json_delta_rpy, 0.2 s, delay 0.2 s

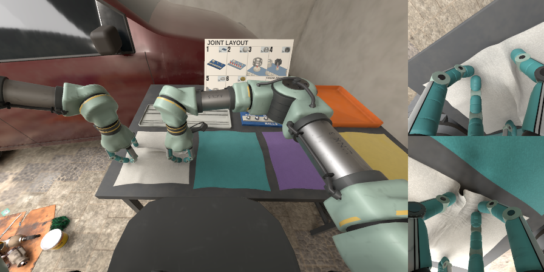R 422 80 16, 1 0 -100, -100 1 -1, 29, tips 0 -43 147, 10 6 146, -10 6 147. L 421 274 16, 0 0 -100, 100 -2 0, 43, tips 0 66 147, 10 -6 147, -10 -6 147. Base. Head 0 47. Camera 105 2 476, 68 0 -73, 0 -100 0

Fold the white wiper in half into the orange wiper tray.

{"left": {"grip": 0.21, "thumb": {"thumb_x": 0.0, "thumb_y": -24.3, "thumb_z": 0.4}}}
